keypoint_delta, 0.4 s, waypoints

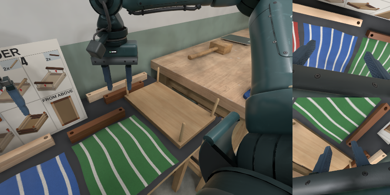R -77 227 349, 0 100 0, -100 0 -2, 44. L -337 233 214, 0 100 0, 78 0 63, 110. Base. Head -39 38. Camera 425, 0 61 79, 100 0 0

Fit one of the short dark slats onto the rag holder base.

R449535507493499470506499530 L500500500
